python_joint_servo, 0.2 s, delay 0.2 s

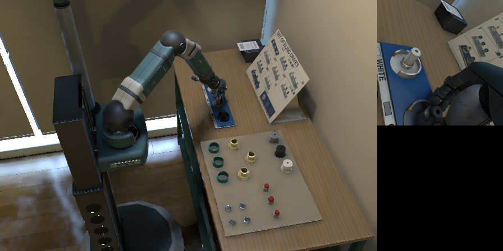R joints -37 56 94 -7 0, 547 392 61, 0 0 -100, 80 61 0, 18, tips 16 29 124, 24 61 126, 6 64 125. Torso joints 677. Base. Camera 120 -1072 1434, 13 68 -72, 98 -20 -1
arm.servo_j([-0.653, 0.981, 1.641, -0.128, 0.003])
arm.gripper.move(0.018)
arm.move_thumb(0.016, 0.029, 0.124)
arm.move_index(0.024, 0.061, 0.126)
arm.move_middle(0.006, 0.064, 0.125)
torso.move(0.677)
base.move(0.000, 0.000, 0.000)

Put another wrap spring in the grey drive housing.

arm.servo_j([-0.654, 1.037, 1.616, -0.160, 0.003])
arm.gripper.move(0.003)
arm.move_thumb(0.016, 0.041, 0.121)
arm.move_index(0.023, 0.056, 0.124)
arm.move_middle(0.006, 0.059, 0.124)
